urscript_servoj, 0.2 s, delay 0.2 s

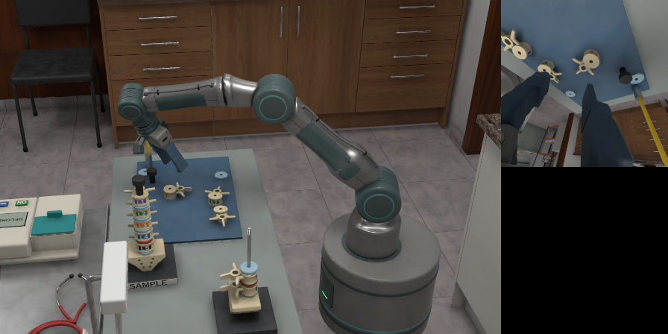R joints 13 41 59 -20 96 131, 604 -215 992, -34 -27 -90, 60 -80 1, 56. Torso joints 34. Base. Camera 614 1538 2044, -12 -84 -53, -99 14 0
servoj([0.2224, 0.7083, 1.0306, -0.3434, 1.6834, 2.2831])
rq_move(96)
set_torso([0.034])
set_base([0.000, 0.000, 0.0000])

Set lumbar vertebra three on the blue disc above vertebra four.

servoj([0.2754, 0.8372, 0.9232, -0.3012, 1.6957, 2.3978])
set_base([0.000, 0.000, -0.0001])
